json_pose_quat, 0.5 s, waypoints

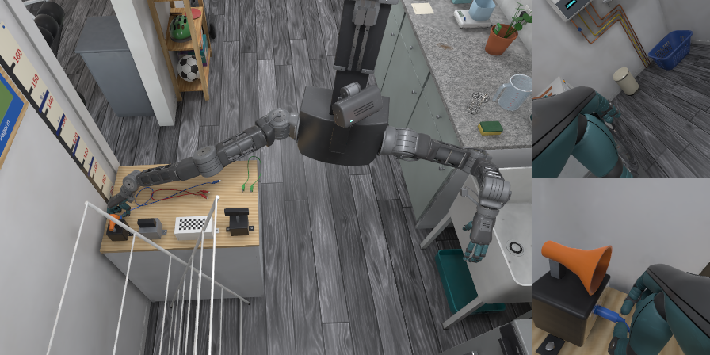R 434 -894 30, 30 8 -95, 26 -97 0, 5, tips 18 32 106, 18 60 107, 7 44 70, -10 41 63. L 385 492 285, 0 0 -100, -100 0 0, 96, tips 15 12 123, 21 -106 124, 4 -106 125, -13 -107 122. Base. Camera 1053 -48 1524, -54 -14 -83, -22 98 -2
{"right": {"position": [0.434, -0.894, 0.030], "rotation": [0.019, -0.980, -0.128, -0.154], "gripper": 0.005, "thumb": [0.018, 0.032, 0.106], "index": [0.018, 0.060, 0.107], "middle": [0.007, 0.044, 0.070], "ring": [-0.010, 0.041, 0.063]}, "left": {"position": [0.385, 0.492, 0.285], "rotation": [0.000, -0.707, 0.707, 0.000], "gripper": 0.096, "thumb": [0.015, 0.012, 0.123], "index": [0.021, -0.106, 0.124], "middle": [0.004, -0.106, 0.125], "ring": [-0.013, -0.107, 0.122]}, "base": [0.000, 0.000, 0.000]}

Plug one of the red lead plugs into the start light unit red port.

{"right": {"position": [0.389, -0.905, 0.080], "rotation": [0.018, -0.983, -0.125, -0.136], "gripper": 0.011, "thumb": [0.017, 0.028, 0.107], "index": [0.017, 0.065, 0.108], "middle": [0.007, 0.044, 0.074], "ring": [-0.010, 0.040, 0.065]}}
